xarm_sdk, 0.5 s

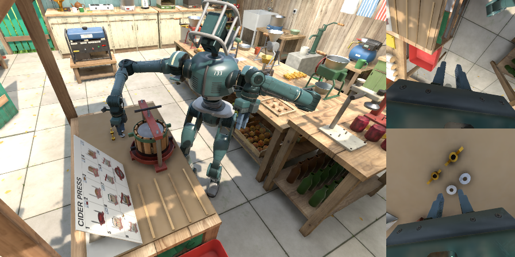R 445 -388 60, 0 0 -100, -93 -36 0, 35. L 393 273 318, 26 0 -97, -84 49 -23, 24. Base. Camera 1095 348 846, -71 -30 -64, -42 90 5
right.set_servo_cartesian([444.9, -387.6, 60.3, 179.8, 0.0, -69.0])
right.set_gripper_position(268)
left.set_servo_cartesian([392.6, 273.4, 317.5, -166.8, 7.6, -118.6])
left.set_gripper_position(182)
base.move(0.0, 0.0, 0.0)

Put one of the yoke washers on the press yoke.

right.set_servo_cartesian([444.5, -387.6, 26.4, 179.7, 0.0, -69.0])
base.move(0.1, 0.0, 0.0)
